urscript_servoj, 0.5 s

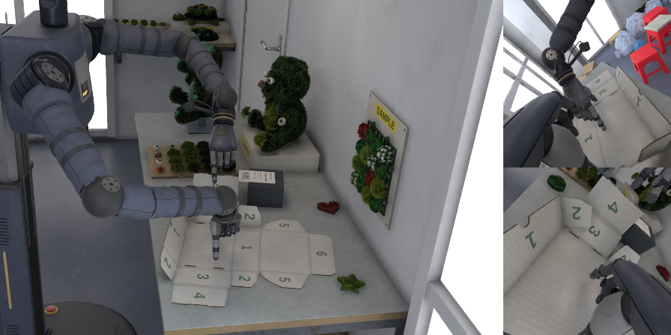R joints 49 44 -69 81 96 -57 -65, 512 -180 37, 0 -1 -100, 7 100 -1, 71, tips 15 -12 123, 15 105 124, 6 43 74, -10 40 67, -21 39 60. L joints 80 31 -98 95 108 -37 -39, 488 -24 173, 1 -16 -99, -2 99 -16, 71, tips 15 12 123, 15 -104 124, 6 -44 74, -10 -40 66, -22 -39 59. Torso joints 771. Base. Camera 544 -1702 1038, 2 89 -45, 100 1 7
servoj([0.8491, 0.7695, -1.1999, 1.4219, 1.6794, -0.9912, -1.1335]) # right
rq_move(66) # right
set_thumb([0.015, -0.012, 0.123]) # right
set_index([0.015, 0.105, 0.124]) # right
set_middle([0.006, 0.043, 0.074]) # right
set_ring([-0.010, 0.040, 0.067]) # right
set_little([-0.021, 0.039, 0.060]) # right
servoj([1.3965, 0.5434, -1.7101, 1.6645, 1.8783, -0.6478, -0.6807]) # left
rq_move(66) # left
set_thumb([0.015, 0.012, 0.123]) # left
set_index([0.015, -0.104, 0.124]) # left
set_middle([0.006, -0.044, 0.074]) # left
set_ring([-0.010, -0.040, 0.066]) # left
set_little([-0.022, -0.039, 0.059]) # left
set_torso([0.771])
set_base([0.000, 0.000, 0.0000])

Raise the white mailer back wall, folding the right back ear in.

servoj([0.8529, 0.7822, -1.1021, 1.1289, 1.8946, -1.0572, -1.4042]) # right
rq_move(151) # right
set_thumb([0.015, 0.009, 0.117]) # right
set_index([0.016, 0.080, 0.110]) # right
set_middle([0.006, 0.044, 0.075]) # right
set_little([-0.021, 0.039, 0.059]) # right
servoj([1.5442, 0.4443, -1.9175, 1.7866, 1.2739, -0.5146, 0.2920]) # left
rq_move(78) # left
set_thumb([0.015, 0.009, 0.124]) # left
set_index([0.015, -0.103, 0.125]) # left
set_middle([0.006, -0.044, 0.075]) # left
set_ring([-0.010, -0.041, 0.066]) # left
set_base([0.000, 0.000, 0.0001])
